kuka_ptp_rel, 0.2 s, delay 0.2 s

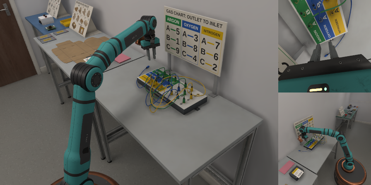R joints -23 19 68 -4 94 -56, 785 295 1033, 0 -7 -100, -98 19 -1, 26. Base. Camera 20 -823 1717, 41 71 -57, 83 -55 -8

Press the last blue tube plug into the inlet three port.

PTP_REL {A1 -1.05, A2 -2.90, A3 6.64, A4 3.30, A5 -15.00, A6 10.16}
